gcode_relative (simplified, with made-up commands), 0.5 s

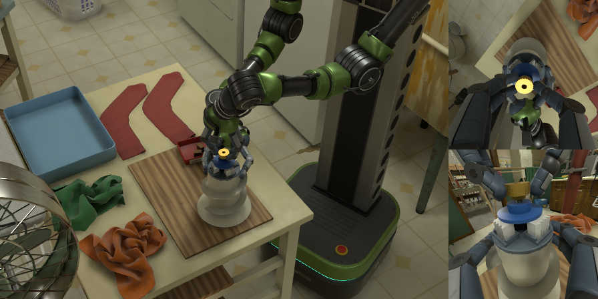R 622 -67 158, 90 40 -17, 41 -91 0, 81, tips 0 -50 145, 12 48 147, -12 49 146. L 626 -63 232, -5 5 -100, 32 -94 -6, 23, tips 0 24 145, 12 -16 146, -12 -16 146. Base. Camera 1493 620 1309, -56 -45 -70, -62 79 0

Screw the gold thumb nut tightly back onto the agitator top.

T1 G91 G1 X0.0 Y0.0 Z0.0 A0.0 B0.0 C0.0 S66.5
T2 G91 G1 X-0.6 Y0.4 Z0.6 A-1.8 B1.0 C-32.3 S3.5
T2 M100 (thumb) 0.0 -6.0 -1.2
T2 M100 (index) 0.0 5.8 -1.3
T2 M100 (middle) 0.0 5.9 -1.3
